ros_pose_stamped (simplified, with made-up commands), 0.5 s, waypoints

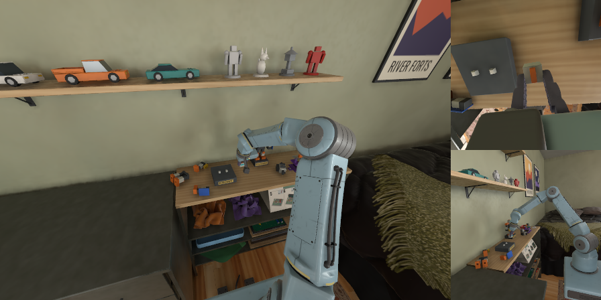R 628 -63 85, 35 2 -94, 9 -100 1, 25. Base. Camera 27 163 587, 81 -20 -55, -23 -97 0
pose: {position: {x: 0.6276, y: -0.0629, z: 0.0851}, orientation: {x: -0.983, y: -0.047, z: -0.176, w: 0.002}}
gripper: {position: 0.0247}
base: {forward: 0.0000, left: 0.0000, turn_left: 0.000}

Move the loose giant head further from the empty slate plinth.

pose: {position: {x: 0.5788, y: -0.0960, z: 0.0497}, orientation: {x: -0.984, y: 0.002, z: -0.177, w: -0.007}}
gripper: {position: 0.0159}
